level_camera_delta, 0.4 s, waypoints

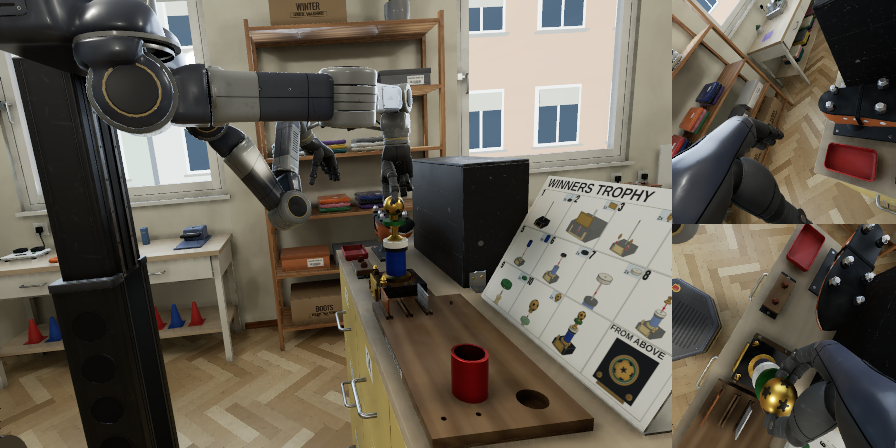R 124 140 868, -2 80 -60, 1 61 80, 40, tips 15 19 124, 24 74 126, 7 74 126, -10 41 56, -22 42 51. L -43 101 1203, 0 100 0, -64 -1 -77, 96, tips 15 12 123, 21 -106 124, 4 -106 125, -13 -107 122, -28 -104 102. Base. Camera 361, -1 20 98, 100 7 0

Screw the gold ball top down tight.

R503500499500603499485t501517497i499491499m500492498r500501499l501500501 L500500500500500500500 B500500500
